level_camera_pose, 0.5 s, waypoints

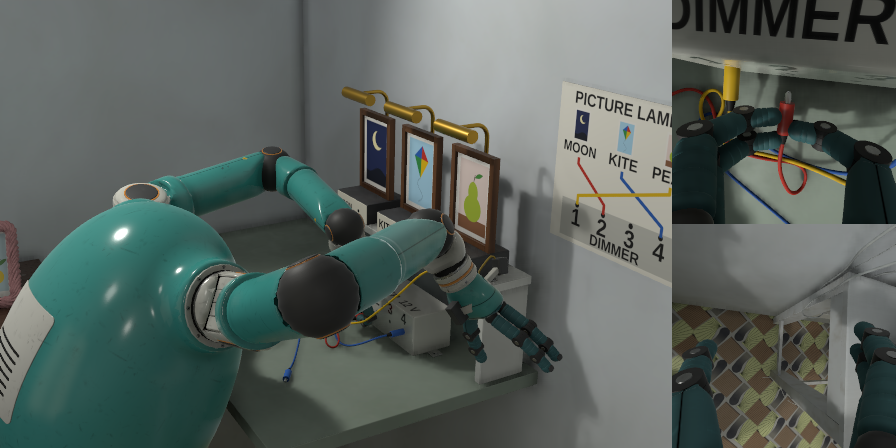R 260 628 1145, 56 83 -2, 53 -38 -76, 126, tips 0 -75 146, 12 74 147, -12 74 147. L 41 787 1594, 12 95 27, 52 17 -84, 5, tips 0 12 130, 12 -10 132, -12 -9 130. Base. Camera 822, 0 34 94, 100 0 0
R565657536556583498553462424126t500500500i500500500m500500500 L510697648512595527552517416005t500500500i500500500m500500500 B500500500

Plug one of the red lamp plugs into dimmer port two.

L513696650505597523551517416000t500488493i500511494m500508496
